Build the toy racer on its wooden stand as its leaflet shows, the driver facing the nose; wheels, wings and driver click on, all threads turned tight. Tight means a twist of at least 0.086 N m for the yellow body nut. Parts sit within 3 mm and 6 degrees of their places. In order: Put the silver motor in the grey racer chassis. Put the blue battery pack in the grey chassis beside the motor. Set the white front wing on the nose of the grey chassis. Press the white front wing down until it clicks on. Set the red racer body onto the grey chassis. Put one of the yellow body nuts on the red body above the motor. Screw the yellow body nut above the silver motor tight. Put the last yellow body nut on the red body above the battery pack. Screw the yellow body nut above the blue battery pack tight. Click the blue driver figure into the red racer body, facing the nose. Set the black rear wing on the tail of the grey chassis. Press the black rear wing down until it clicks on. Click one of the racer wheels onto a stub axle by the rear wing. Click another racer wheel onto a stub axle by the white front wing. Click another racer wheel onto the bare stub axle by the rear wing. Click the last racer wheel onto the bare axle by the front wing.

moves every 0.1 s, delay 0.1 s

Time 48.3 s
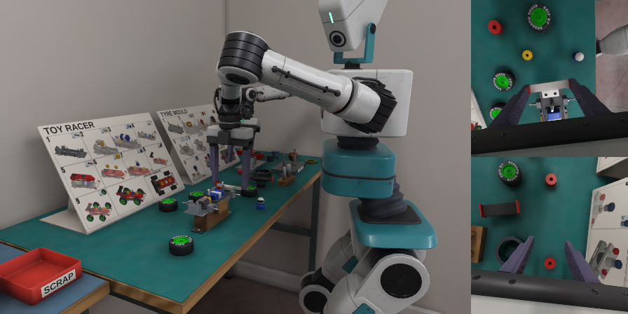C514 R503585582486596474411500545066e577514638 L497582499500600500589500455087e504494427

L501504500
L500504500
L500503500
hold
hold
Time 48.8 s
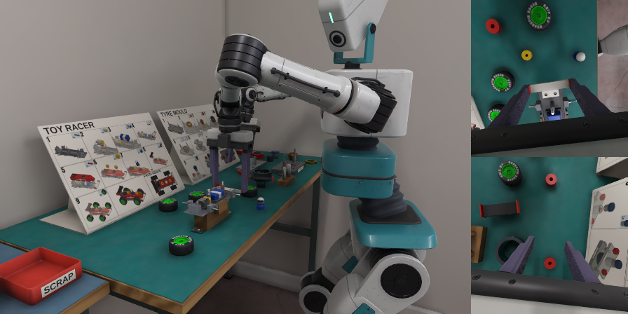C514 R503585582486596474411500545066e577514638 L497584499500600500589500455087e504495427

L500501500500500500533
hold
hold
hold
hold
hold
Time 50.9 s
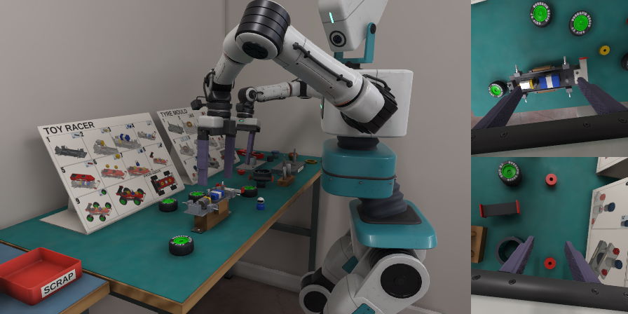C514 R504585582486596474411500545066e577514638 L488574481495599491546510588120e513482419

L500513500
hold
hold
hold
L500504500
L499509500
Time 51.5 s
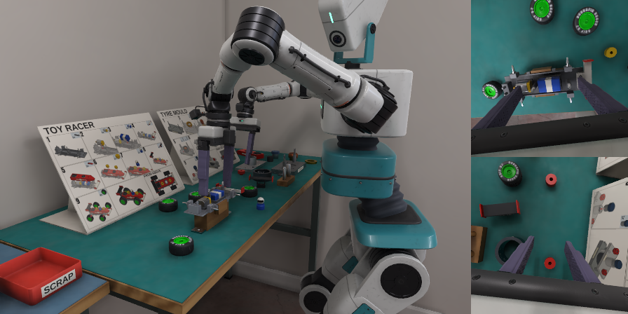C514 R503585582486596474411500545066e577514638 L488579480496599490545510589120e511484420

L500510499
L500509498499500501500e497506500
L501511496498500501500e495509501
L501515495497499500500e494511503
L501519494496499500500e494509506
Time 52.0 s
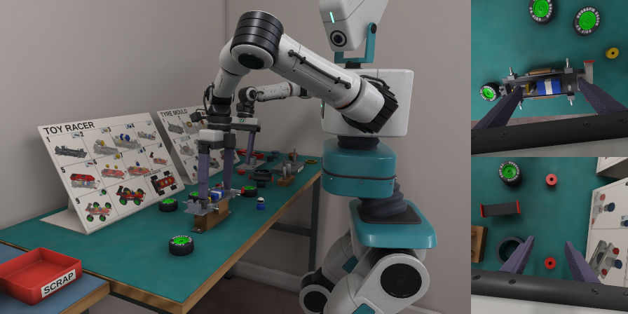C514 R504584582486596474411499545066e577513638 L487581481495599491545510589120e510487419

L502522493495499500500e493509509
L502522493e493507510
Le494505510
L502522493
L502521493
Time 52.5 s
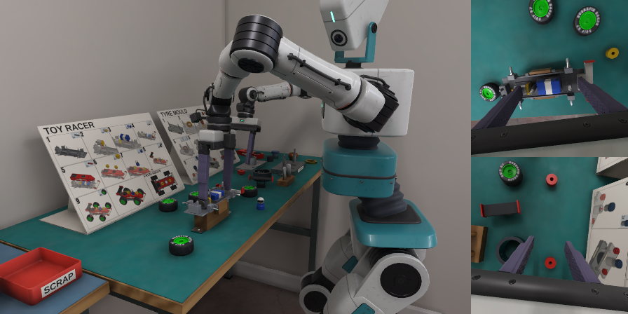C514 R504585582486596474411499545066e577513638 L487582481495600491545510589120e509488419

L501517495496500500500
L501511496497500500500
L501505498498500500500
L500499499499500500500
L500493500
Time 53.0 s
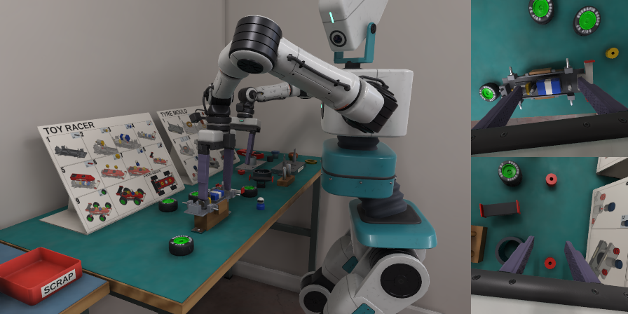C514 R504585582486596474411500545066e577514638 L487582481496600492545510589120e510489418

L500489500
L500492500
hold
hold
R503501517500509497500 L500489500
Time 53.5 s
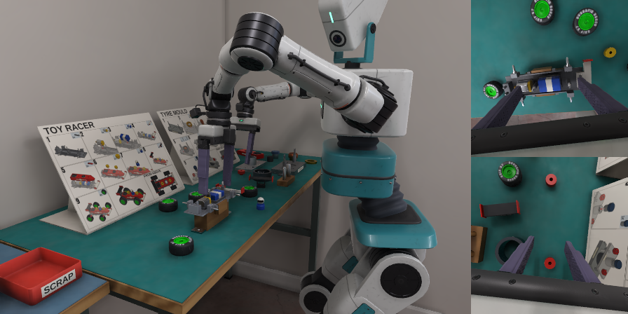C514 R503584582486596474411500545066e577513638 L487578480495599491545510589120e510487418

R505501535500519495500 L500478502500501500500
R507501547500525494500 L503470509503508498500e507490498
R508502552501528493500 L505469516505516496500
R509502554501530492500e520500504 L505473518505518496500
R509501555501530493500e515498502 L505481515505515497500
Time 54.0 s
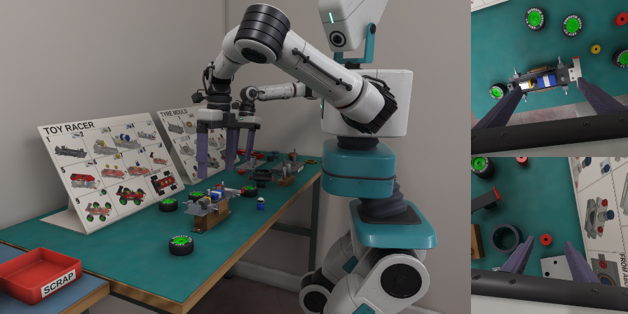C514 R506585601487597479432507573066e586515640 L489566484497600495556505583120e513484417

R509501555501530493500e514499502 L503491509503509498500
R509501554501530493500
R509502554502530493500 L500500501
R509502554502529494500
R509501554502529494500
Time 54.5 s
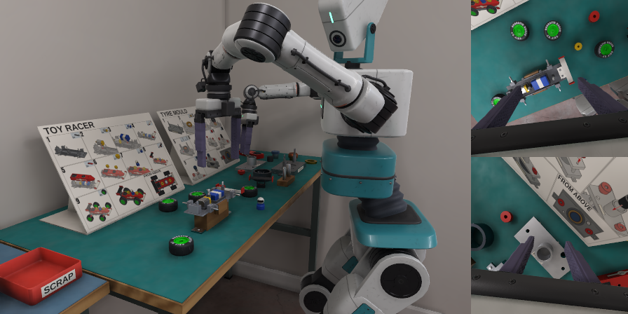C514 R511586631491599487486512598066e592515641 L490561488500600500568500574120e513483417

R510501555502530495500
R509501555503530495500
R509501554503530495500
R509501553504530496500e487496498
R509501553504529496500e481496497
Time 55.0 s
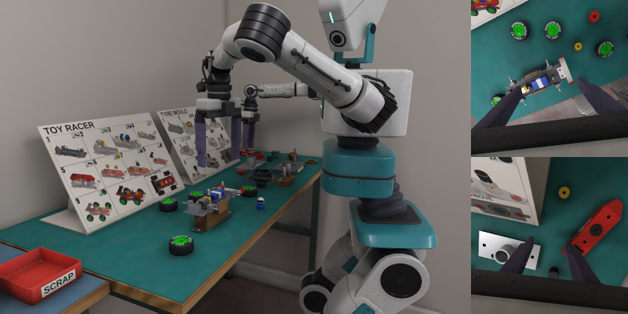C514 R516586662495600494543508590066e590515641 L490561488500600500567500574120e513483418

R507500548503526497500e478497495
R506501539503521497500e478500494
R502500522503512498500
R500501507
R499500501
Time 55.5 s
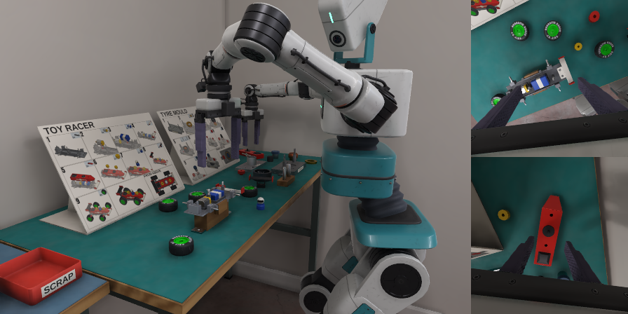C514 R520586684500600499577501564066e580514639 L490561488500600500567500574120e513483418

hold
hold
hold
R496510498500501500500
R494519497500502500500
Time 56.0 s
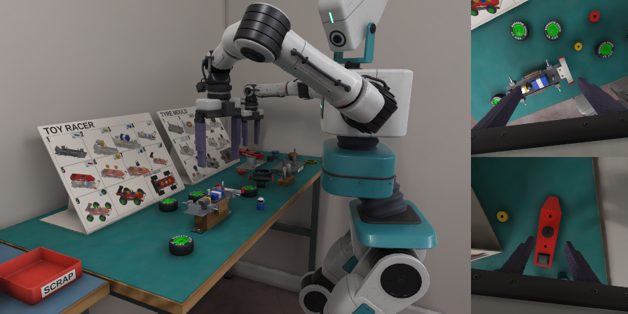C514 R520586684500600500577500564066e580514639 L490561488500600500567500574120e513483418

R495523497
R499522499
R500517500
R500512500
R500506500
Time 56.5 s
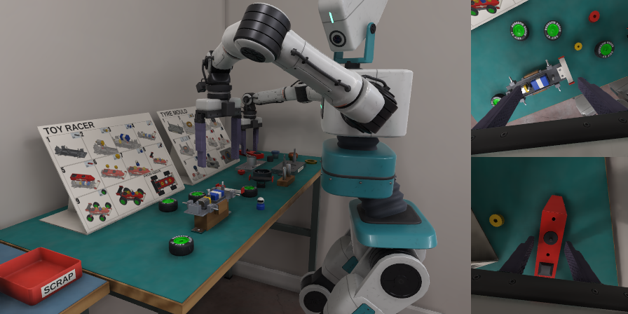C514 R519597683500600500578500562066e577518638 L490561488500600500567500574120e513483418

hold
hold
R500500500500500500477
hold
hold
hold
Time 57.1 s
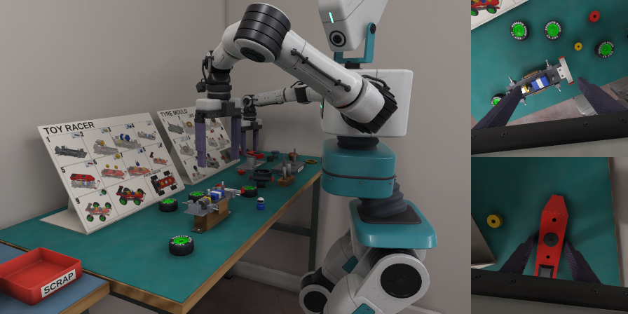C514 R519599683500600500578500562064e577519638 L490561488500600500567500574120e513483418

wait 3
R500500500500500500494
hold
hold
R500484500
R500469498500499501500
R503462487500492500500
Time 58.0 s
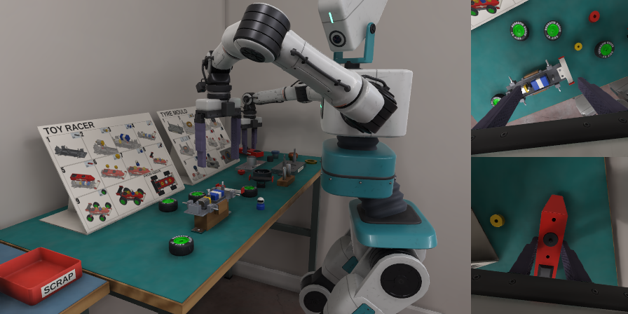C514 R518594683500600500578500563047e577518638 L490561489500600500567500574120e513483418

R506463475500482499500
R508471463500474500500
R510481455499468500500
R512486452499465499500
R511487451499465499500
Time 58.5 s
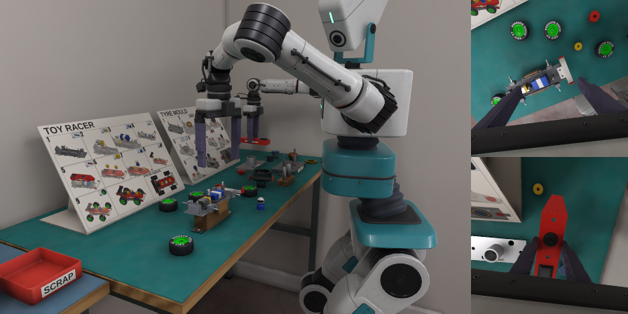C514 R522578666499600501543499590047e593513641 L490561488500600500567500574120e513483418

R510487451498464499500
R509488452498463499500
R506487454499463499500
R504487457499463499500
R501487461499463499500e497493499
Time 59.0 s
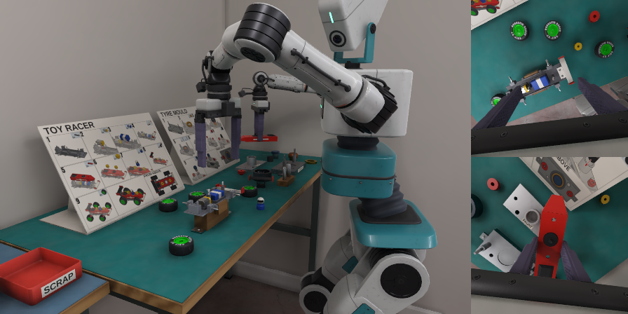C514 R527571640499600501476499597047e602514642 L490561488500600500567500574120e513483418

R499487464499463499500
R496486468499463500500
R494487472499463500500
R491487475499464499500
R489487478500464499500
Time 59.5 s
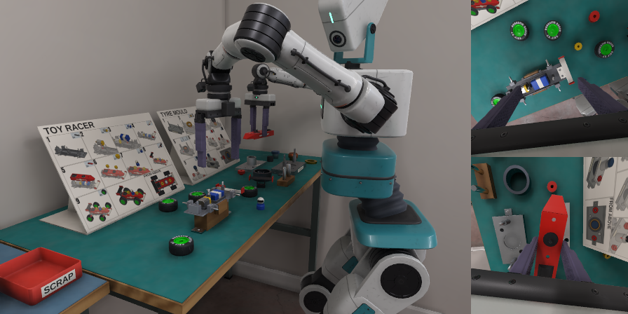C514 R526563622500600500418499557047e598511641 L490561488500600500567500574120e513483418

R487487480500463500500
R486487481499463500500e482488496
R485488482499464500500
R486492483500466501500
R490506487500474500500
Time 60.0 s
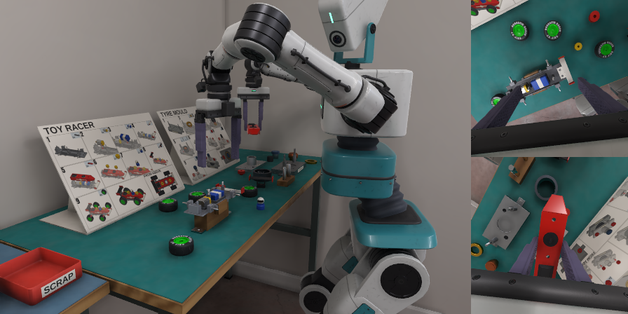C514 R518557611500600500400500491047e587505639 L490561488500600500567500574120e513483418

R494517493500484500500
R498514497500493500500
hold
hold
R500500500
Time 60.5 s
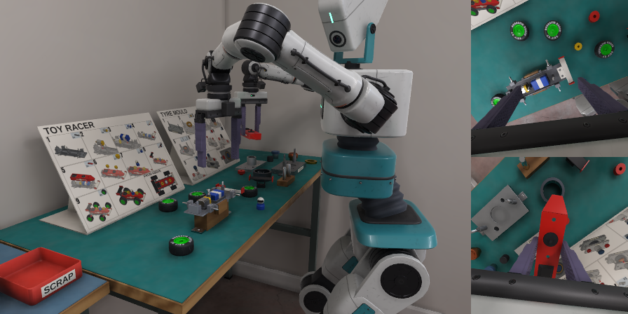C514 R516561608500600500405500470047e584506639 L490561488500600500567500574120e513483418

hold
B500500506
B500500517
B500500528
R499500499 L500500499 B500500539
L500500499 B500500549
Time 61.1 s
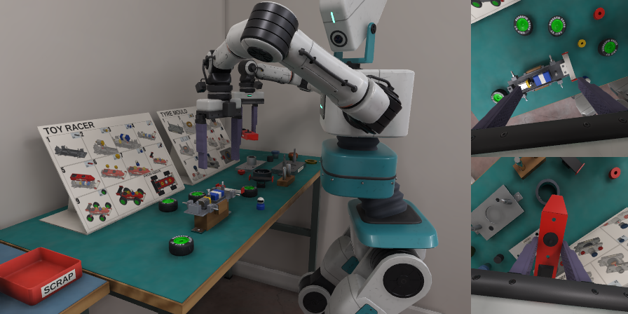C514 R511561604500600500406500466047e577506638 L491561483500600500564500577120e517483414

R499499499500499500500 B500500558
L500500499 B500500565
B500500570
B500500574
R500500500 B500500576
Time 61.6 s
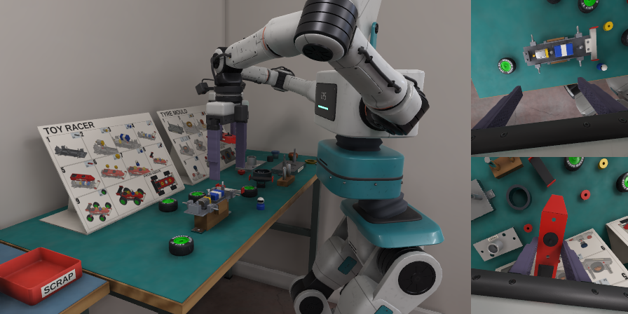C514 R490561581500600500417500444047e547506628 L498561458500600500545500590120e539484396

B500500576
R500500500500500501500 B500500573
B500500570
B500500565
B500500558
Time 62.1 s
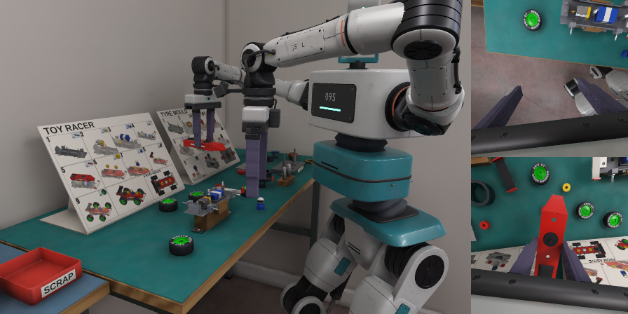C514 R472561546500600500436500423047e513506608 L515561431500600500517500598120e572484383

B500500549
R500500501 B500500539
B500500528
R500500501 B500500517
R500500502 L499500501 B500500507
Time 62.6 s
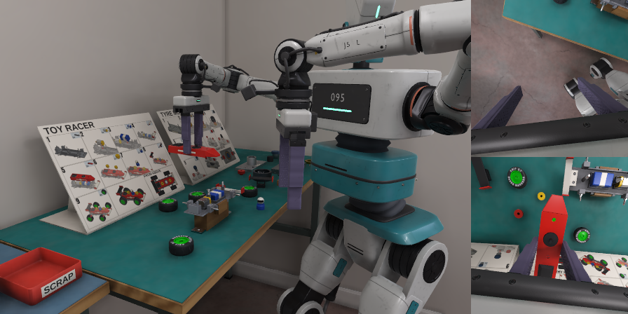C514 R467561523500600500451500413047e496506591 L529561417500600500500500600120e593484380

hold
hold
hold
R501500498500498500500
R505502490500489500500
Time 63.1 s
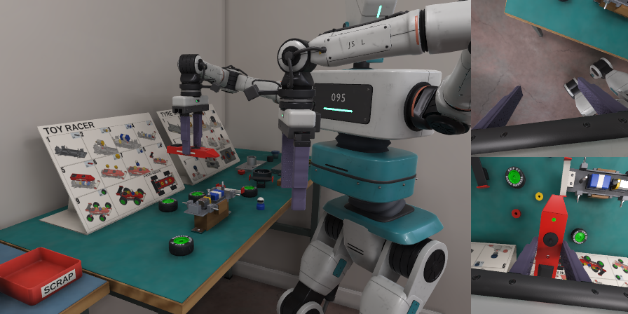C514 R466561522500600500452499412047e495506591 L529561417500600500499500600120e595483380

R509503479500479500500
R512504471500471500500
R514505467500466500500
R515506466500464500500
R515506466500464500500e489495473
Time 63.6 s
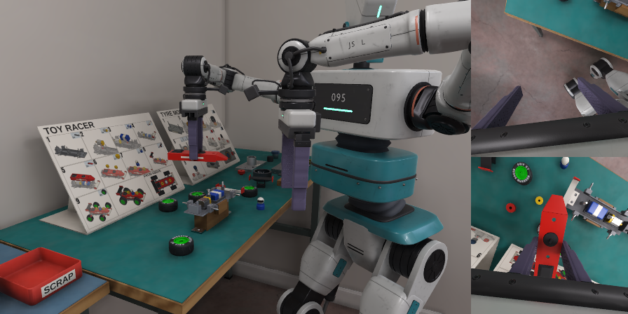C514 R472563510500600500492500400047e491505582 L529561417500600500499500600120e595483380

R515505466500464500500e490494472
R515505466500464500500
R515506466500465500500
R514506466499465500500
R514507466499464500500
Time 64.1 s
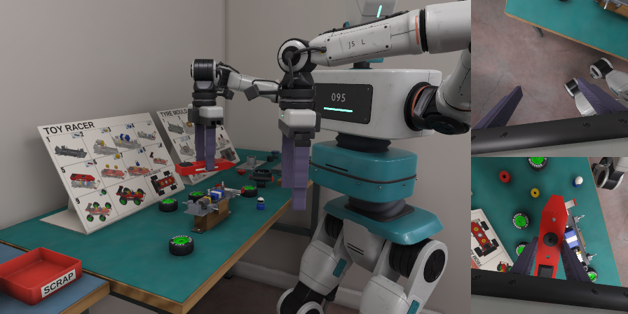C514 R480567491500600501558501419047e485503566 L529561417500600500499500600120e595483380

R514512468500467500500
R509521479500478500500e497505479
R504526491500490500500
R501518498
hold
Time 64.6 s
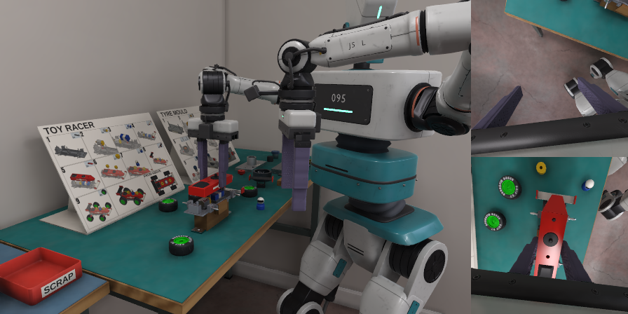C514 R486576478500600501589500455047e482506553 L529561416500600500499500600120e595484381

hold
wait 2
R500501500
R500502500
R500503500
R500505500
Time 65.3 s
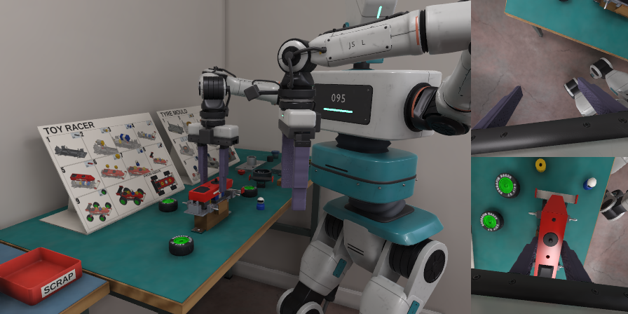C514 R486578478500600500589500455047e482507553 L529561417500600500499500600120e595484380

R500506500
R500506500
R500506500
R500505500
R500505500
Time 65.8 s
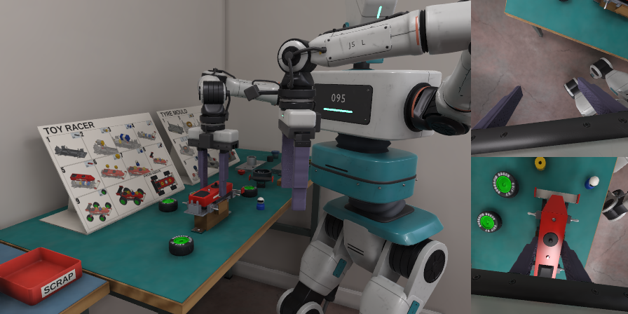C514 R486581478500600500589500455047e482509552 L529561417500600500499500600120e595484380

R500505500
hold
R500500500
hold
hold
R500500500500500500516
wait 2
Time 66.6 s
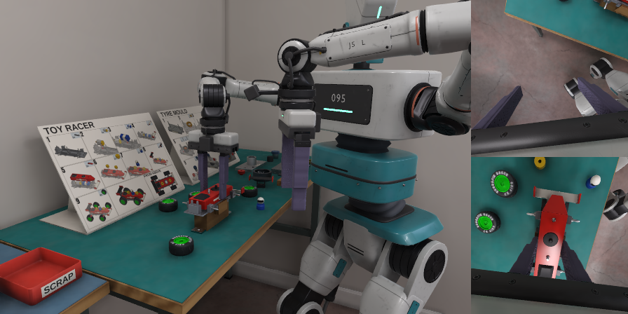C514 R486582478500600500589500455047e482510552 L529561417500600500499500600120e595484380

hold
hold
hold
R500491500
R500476500
R498470504500507500500
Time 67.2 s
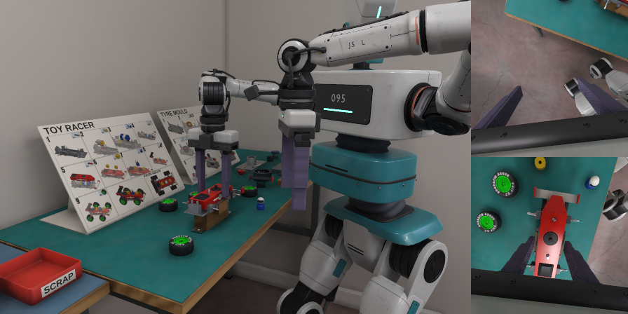C514 R486579478500600500589500455063e482509553 L529561417500600500499500600120e595484381

R496476512500521500500
R495487517500531500500
R494497519500536500500
R494502520500538500500e503498519
R494504520500537499500e504497520
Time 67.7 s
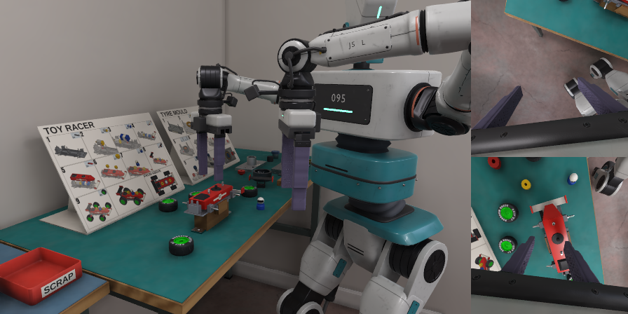C514 R483571485499600500557500418063e483505559 L529561417500600500499500600120e595484380

R494504520500537499500
R494503520500538500500
R494502520500538500500
R494503520500537500500
R494504518500535500500
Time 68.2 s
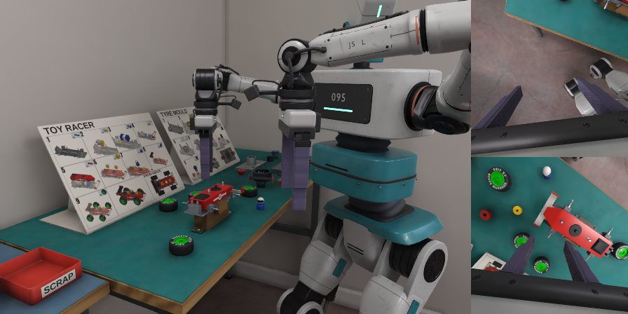C514 R480573496500600500489500401063e486505571 L529561417500600500499500600120e595483380

R494503516500531500500
R496502511501521500500e504498510
R499501505501509500500
hold
hold
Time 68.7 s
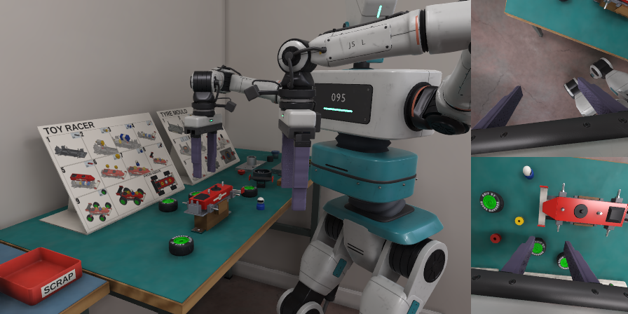C514 R478574503500600500451500413063e488506577 L529561417500600500499500600120e595484380

hold
B500500497
B500500489
B500500477
R500500501 L499500501 B500500464
B500500453
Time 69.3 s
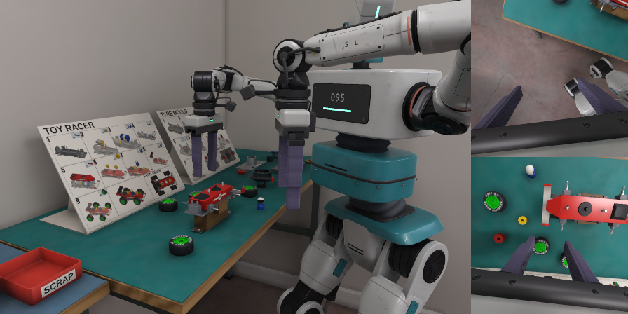C514 R478574507500600500448500414063e491506581 L526561419500600500502500600120e590483381

R500500501 B500500445
R500500501 B500500437
B500500431
L500500501 B500500427
B500500425
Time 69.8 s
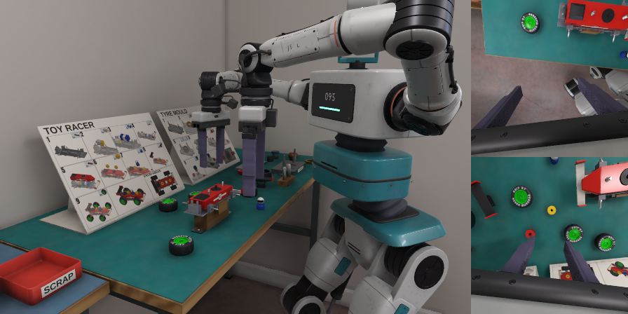C514 R482574534500600500431500428063e511506603 L510561438500600500524500597120e563483386

B500500425
B500500428
B500500432
B500500438
B500500446
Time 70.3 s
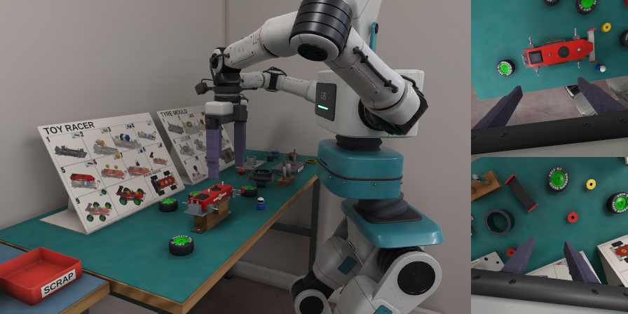C514 R496574566500600500413500450063e543506624 L495561466500600500550500586120e532483401

B500500456
L500500499 B500500467
B500500478
R499500499 B500500490
L500500499
